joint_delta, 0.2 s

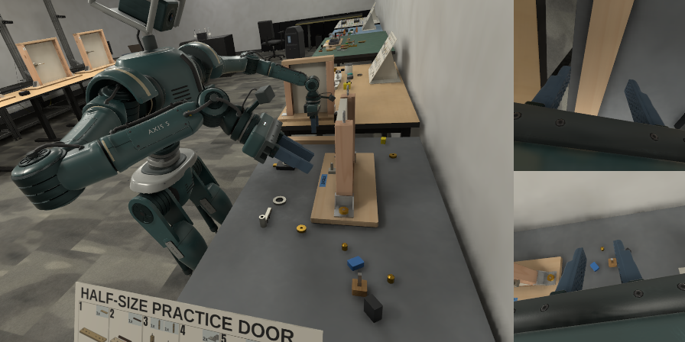R joints 66 76 -60 124 50 -59 49, 525 -309 1095, 81 7 -58, 9 -100 0, 38. L joints 59 74 -82 72 89 -67 -3, 418 550 822, 0 0 -100, -1 -100 0, 74. Torso joints 425. Base. Camera 625 -840 1378, -32 82 -48, 95 29 -14

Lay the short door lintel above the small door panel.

L485487498481503518492500 B500500500
